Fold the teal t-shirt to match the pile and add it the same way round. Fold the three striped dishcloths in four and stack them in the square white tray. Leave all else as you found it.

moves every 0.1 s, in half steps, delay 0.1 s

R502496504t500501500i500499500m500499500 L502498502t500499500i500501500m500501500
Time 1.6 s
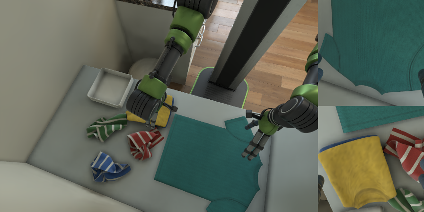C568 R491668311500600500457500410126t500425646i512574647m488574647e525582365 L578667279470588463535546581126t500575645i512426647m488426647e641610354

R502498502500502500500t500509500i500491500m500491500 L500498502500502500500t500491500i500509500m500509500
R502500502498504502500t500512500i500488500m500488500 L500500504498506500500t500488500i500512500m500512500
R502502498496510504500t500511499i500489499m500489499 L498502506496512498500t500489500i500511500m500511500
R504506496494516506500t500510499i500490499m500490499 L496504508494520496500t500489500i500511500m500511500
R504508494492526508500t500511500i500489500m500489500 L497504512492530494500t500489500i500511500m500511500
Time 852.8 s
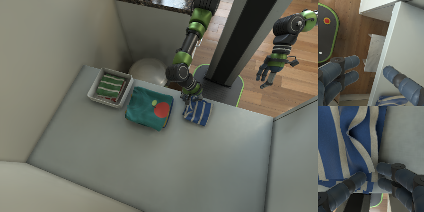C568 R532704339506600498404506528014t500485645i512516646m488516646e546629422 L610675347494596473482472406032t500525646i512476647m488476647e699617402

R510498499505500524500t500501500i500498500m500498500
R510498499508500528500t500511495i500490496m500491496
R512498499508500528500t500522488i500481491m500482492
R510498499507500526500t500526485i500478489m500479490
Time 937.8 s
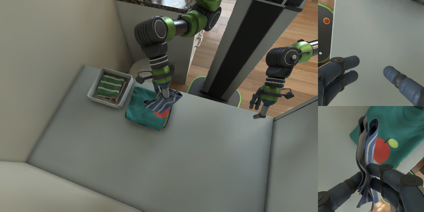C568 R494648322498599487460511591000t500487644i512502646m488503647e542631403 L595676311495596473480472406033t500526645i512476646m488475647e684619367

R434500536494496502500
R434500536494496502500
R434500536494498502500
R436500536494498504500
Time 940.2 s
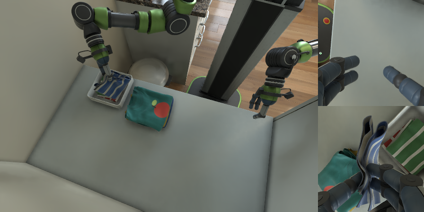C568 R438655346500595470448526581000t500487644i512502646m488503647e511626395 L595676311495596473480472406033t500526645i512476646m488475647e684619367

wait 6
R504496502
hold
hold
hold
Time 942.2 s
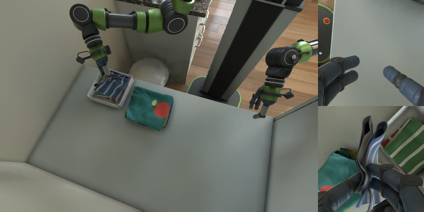C568 R436657348502596471447526581000t500487644i512502646m488503647e509625395 L595676311495596473480472406033t500526645i512476646m488475647e684619367

R495520510502496496500
R495520510
R494520508502496498500
R494522506502496498500
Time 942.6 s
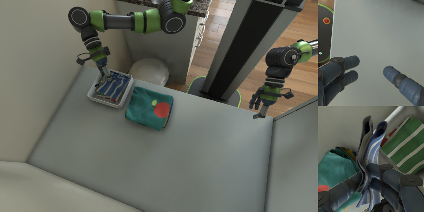C568 R435661349505596472446526580000t500487644i512502646m488503647e507624395 L595676311495596473480472406033t500526645i512476646m488475647e684619367

R496522504504496498500
R498524504504498496500
R498524502
R498524502502496498500
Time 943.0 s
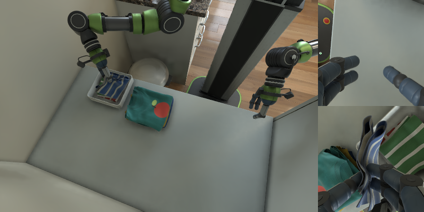C568 R434665350507596473445526579000t500487644i512502646m488503647e505624395 L595676311495596473480472406033t500526645i512476646m488475647e684619367

R498524502502496498500
R498522504502496498500
R498520504502498498500
R496516506
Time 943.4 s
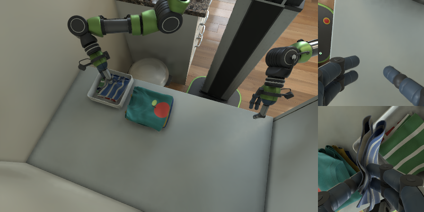C568 R434669350509596475444526579000t500487644i512502646m488503647e503623395 L595676311495596473480472406033t500526645i512476646m488475647e684619367

R492514506502500500500
R488512509
R485512511504498502500
R483512513
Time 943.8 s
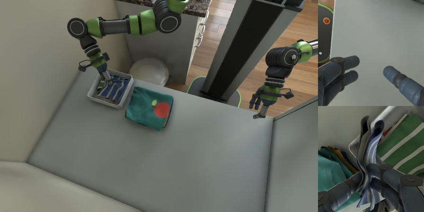C568 R432671351510596475444526579000t500487644i512502646m488503647e502622395 L595676311495596473480472406033t500526645i512476646m488475647e684619367

R481512513
R483512513504500500500
R483510513
R483510513504500502500
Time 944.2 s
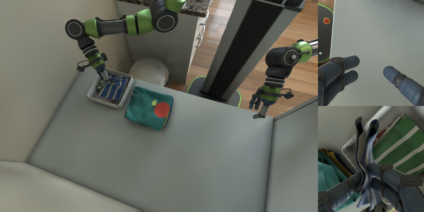C568 R429674353509597477443524579000t500487644i512502646m488503647e499621394 L595676311495596473480472406033t500526645i512476646m488475647e684619367

R485512513504500502500
R487514513506500504500
R487514515508500504500
R487514515508500504500
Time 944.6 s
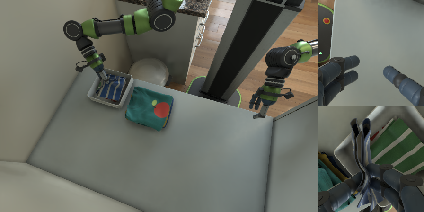C568 R426676355509598480443521579000t500487644i512502646m488503647e497620394 L595676311495596473480472406033t500526645i512476646m488475647e684619367

R489512513508502502500
R489514513508502502500
R491514513508502504500
R491514513
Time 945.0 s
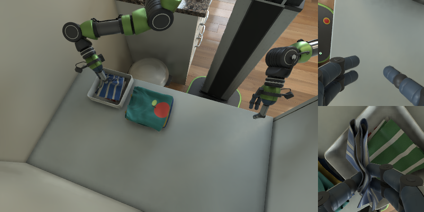C568 R424678357508598484444517581000t500487644i512502646m488503647e495619394 L595676311495596473480472406033t500526645i512476646m488475647e684619367

R493512512506500504500
R493510510
R495508510504500502500
R496506508504500502500
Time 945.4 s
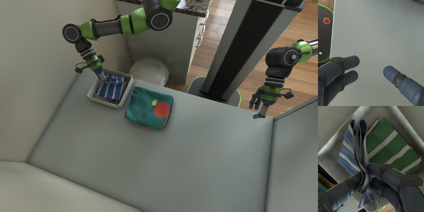C568 R422681359506599487443514581000t500487644i512502646m488503647e494618394 L595676311495596473480472406033t500526645i512476646m488475647e684619367

hold
hold
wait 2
R502500504502500500500
R502504504504502502500
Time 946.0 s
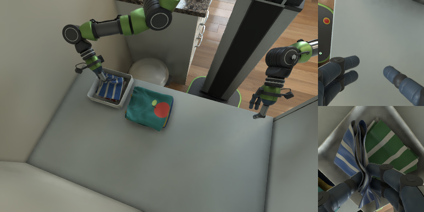C568 R422681359506599489443512582000t500487644i512502646m488503647e493618394 L595676311495596473480472406033t500526645i512476646m488475647e684619367

R502508506506504504500
R502512508510504505500
R501516510512506507500
R499518510514506507500
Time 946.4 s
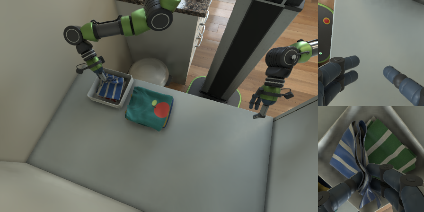C568 R422683360504600492445508583000t500487644i512502646m488503647e494618394 L595676311495596473480472406033t500526645i512476646m488475647e684619367

R501520510514506507500
R501518510515506509500
R500518508515506509500
R501518510515508509500
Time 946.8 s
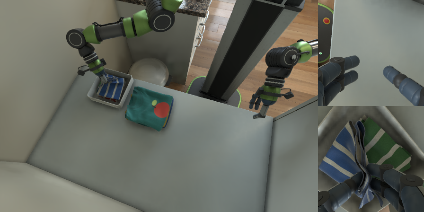C568 R421686362500600500447500585000t500487644i512502646m488503647e496619393 L595676311495596473480472406033t500526645i512476646m488475647e684619367

R500518508515508509500
R500518508515508509500
R500518508515506509500
R500518508514506507500
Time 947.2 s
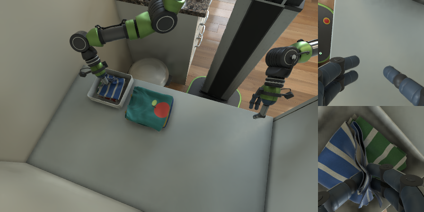C568 R421689363495600508451491587000t500487644i512502646m488503647e498620393 L595676311495596473480472406033t500526645i512476646m488475647e684619367

R500518508514506507500
R500516506514506507500
R500516506515506509500
R500514506515506509500
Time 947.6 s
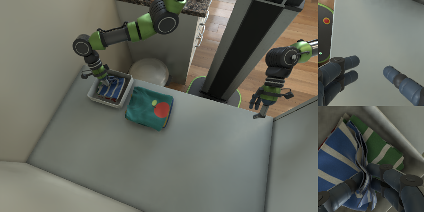C568 R420692364492598516454482587000t500487644i512502646m488503647e499621392 L595676311495596473480472406033t500526645i512476646m488475647e684619367

R500512504512506507500
hold
R500504502
R502500502502502502500
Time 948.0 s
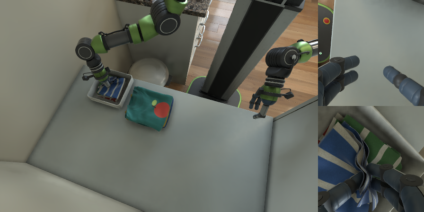C568 R420694365489597522458475587000t500487644i512502646m488503647e500621391 L595676311495596473480472406033t500526645i512476646m488475647e684619367

hold
R502498502
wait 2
R500496504502500500500t500525486i500481489m500478487
R498494506504500502500t500516493i500492494m500490493
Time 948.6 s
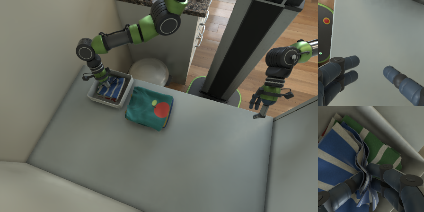C568 R420695365489597523458474587000t500487644i512502646m488503647e501621391 L595676311495596473480472406033t500526645i512476646m488475647e684619367

R498494508t500499500i500510500m500508499
R498494508504500502500t500499501m500509499
R498496508504500502500t500490502i500517501m500517500
R498494508506500504500t500494502i500509501m500510500
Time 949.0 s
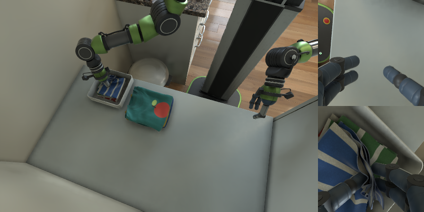C568 R419694366488596525459472587006t500487645i512510646m488510646e501621390 L595676311495596473480472406033t500526645i512476646m488475647e684619367

R498494508t500491500i500510500m500511500
R498494508506500504500t500497500i500503500m500503500
R499496510t500494500i500506500m500506500
R498496508506500502500
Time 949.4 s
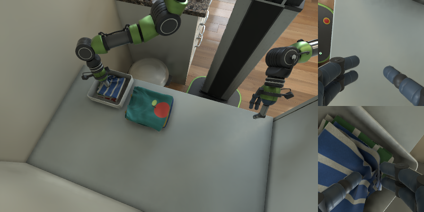C568 R419694367487595528459469586026t500478645i512521647m488521647e501621390 L595676311495596473480472406033t500526645i512476646m488475647e684619367

R498496508506500502500t500494500i500506500m500506500
R498494508506500504500m500503500
R499494510t500495500i500505500m500505500
R499494510504500504500
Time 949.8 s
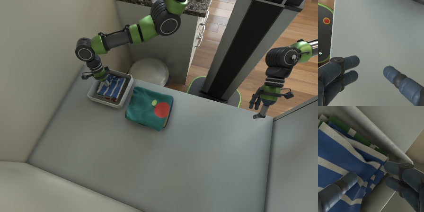C568 R418693368486594531459466585037t500472646i512527647m488527647e501621390 L595676311495596473480472406033t500526645i512476646m488475647e684619367

R499496510504500504500t500495500i500505500m500505500
R498496508506500504500
R498496508t500495500i500505500m500505500
R498494508506500502500
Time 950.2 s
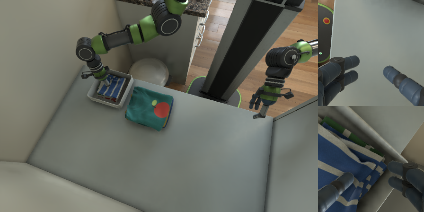C568 R418693370484593533460463584047t500467646i512532647m488531647e501621390 L595676311495596473480472406033t500526645i512476646m488475647e684619367

R498494508506500502500t500495500i500505500m500505500
R500494508
R500496506504500502500
hold
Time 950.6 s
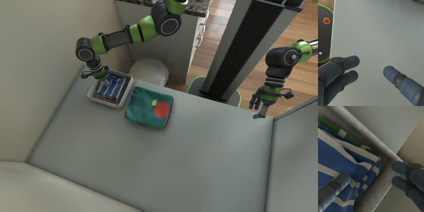C568 R417692371483592536460460583057t500462646i512536647m488536647e501621390 L595676311495596473480472406033t500526645i512476646m488475647e684619367

hold
hold
R502488502498498500500t500496500i500504500m500504500
R502478502494498500500t500494500i500506500m500506500
R502462504490498501500
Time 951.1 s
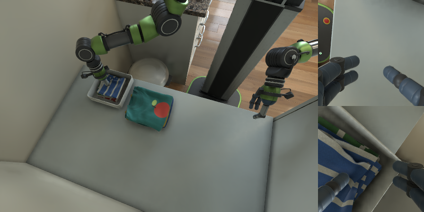C568 R417691371483592536460460582061t500460646i512538647m488538647e501621390 L595676311495596473480472406033t500526645i512476646m488475647e684619367

R502450504486498499500
R502442500482498499500t500494500i500507500m500507500
R502438494476498499500i500506500
R501438486474498500500
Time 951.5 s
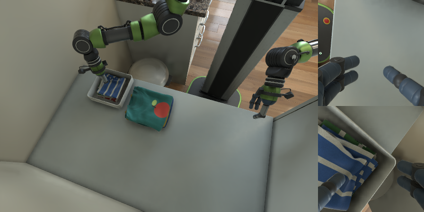C568 R417684371483594529459466585074t500454646i512545647m488545647e503622392 L595676311495596473480472406033t500526645i512476646m488475647e684619367

R501438480472496502500
R500440474472496502500
R500442472472496502500
R500444470472496500500
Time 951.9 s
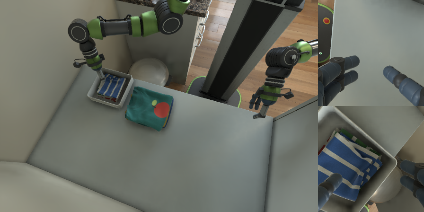C568 R417675367482597515458479588079t500451646i512548647m488548647e504623393 L595676311495596473480472406033t500526645i512476646m488475647e684619367

R500444468474496500500
R500446466474496500500
R500448466476496499500
R500456472478498499500
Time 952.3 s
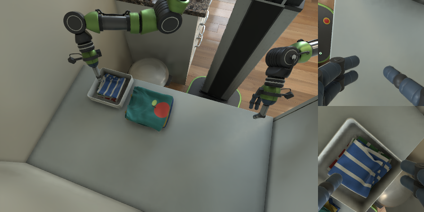C568 R416667362482598500456491589079t500451646i512548647m488548647e503623394 L595676311495596473480472406033t500526645i512476646m488475647e684619367

R501466478484498499500
R501478486
hold
hold
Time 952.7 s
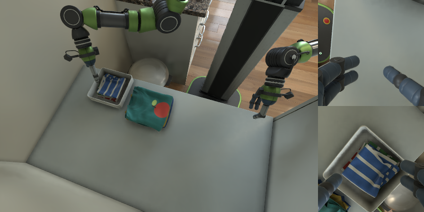C568 R416662358482598492455499589079t500451646i512548647m488548647e502622394 L595676311495596473480472406033t500526645i512476646m488475647e684619367

R502498500498500500500
hold
hold
R506494508502502500500t500496500i500504500m500504500 L502496506t500504500i500495500m500496500
R513490513504504500500t500490500i500510500m500510500 L505490512502500500500t500513500i500487500m500488500
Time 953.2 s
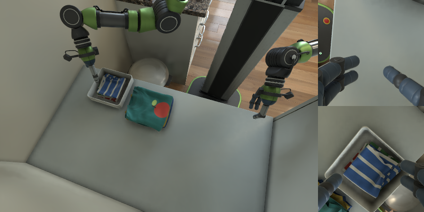C568 R416662358482598491455500589079t500451646i512548647m488548647e502622394 L595676311495596473480472406033t500526645i512476646m488475647e684619367

R519482523508506500500 L505484518t500516500i500484500m500484500
R524478529510508497500 L507478524504500500500
R528474532510508497500 L508476528506500500500
R530474532512508497500t500499500 L510476529
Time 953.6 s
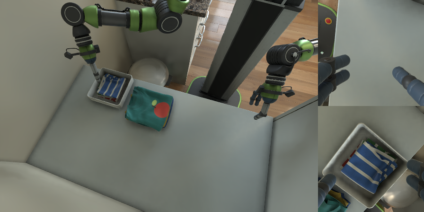C568 R418660360482598495457497590097t500442646i512557647m488557647e503623395 L595674313495596474480473406061t500540646i512462646m488462647e685618365

R530474534512508499500i500501500 L508474530506498500500
R528472534512510499500 L510474529
R528472534512510497500 L508474530506498500500
R528474534512510497500 L508476530
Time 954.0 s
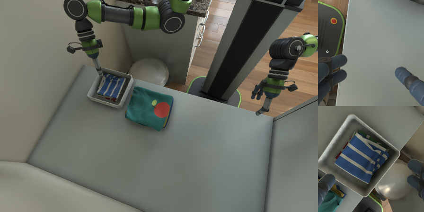C568 R422656365483599501461492592099t500441646i512558647m488558647e506624396 L596670318495597476481476405066t500542645i512460646m488459647e688618362

R524476531510508497500 L506478526506500500500
R521480525508506500500 L505482522
R515488517506504500500 L505488516
R509494510
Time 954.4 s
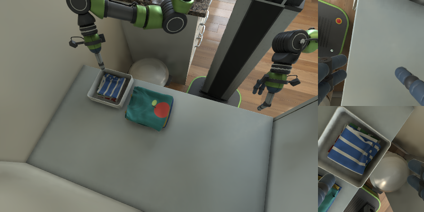C568 R426653370485599508465487593099t500441646i512558647m488558647e508625396 L597667322496598479481478404066t500542645i512460646m488459647e689617359

hold
hold
hold
hold
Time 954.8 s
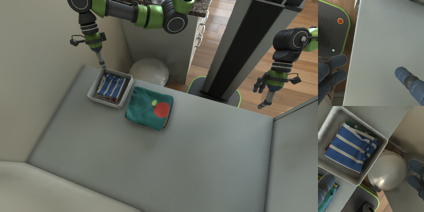C568 R427652371485598509466486593099t500441646i512558647m488558647e509625396 L597666323496598479481479404066t500542645i512460646m488459647e689617358

hold
hold
hold
hold
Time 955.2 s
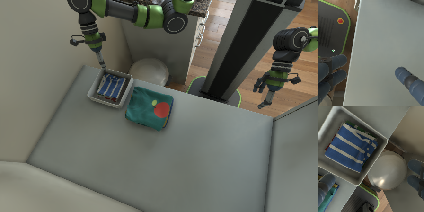C568 R427652371485598509466486593099t500441646i512558647m488558647e509625396 L597666323496598480481479404066t500542645i512460646m488459647e689617358

hold
hold
hold
hold
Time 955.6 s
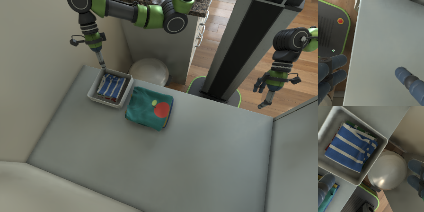C568 R427652371485598509466486593099t500441646i512558647m488558647e509625396 L597666323496598480481479404066t500542645i512460646m488459647e689617358

done
